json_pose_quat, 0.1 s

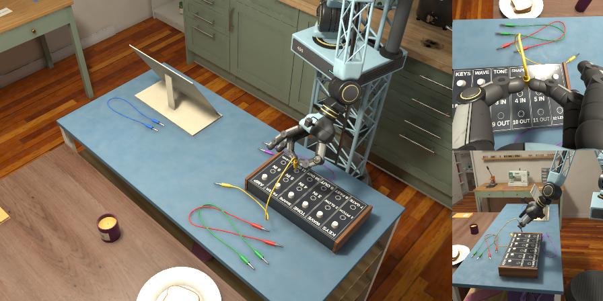R 554 400 194, 66 7 -75, 11 -99 1, 5, tips 0 -17 159, 30 94 176, 0 11 161, -30 95 176. Base. Camera 1332 1197 1325, -38 -60 -70, -84 54 0
{"arm": {"position": [0.554, 0.400, 0.194], "rotation": [0.016, -0.933, -0.055, -0.356], "gripper": 0.005, "thumb": [0.000, -0.017, 0.159], "index": [0.030, 0.094, 0.176], "middle": [0.000, 0.011, 0.161], "ring": [-0.030, 0.095, 0.176]}, "base": [0.000, 0.000, 0.000]}

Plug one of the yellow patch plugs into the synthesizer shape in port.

{"arm": {"position": [0.542, 0.417, 0.160], "rotation": [0.005, -0.924, -0.022, -0.382], "gripper": 0.000, "thumb": [0.000, 0.001, 0.147], "index": [0.030, 0.093, 0.177], "middle": [0.000, -0.016, 0.140], "ring": [-0.030, 0.094, 0.176]}}
